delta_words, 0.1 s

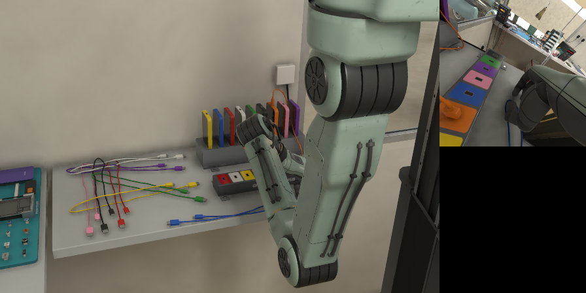R 195 758 1131, -1 99 11, 99 -1 13, 6, tips 22 39 128, 24 75 131, 8 53 85, -14 48 79. Camera 1612, 0 47 88, 100 1 0

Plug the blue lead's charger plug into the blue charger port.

R left 9 up 12 near 3 ccw 3 open 1t500500500i500500500m500500503r500500500
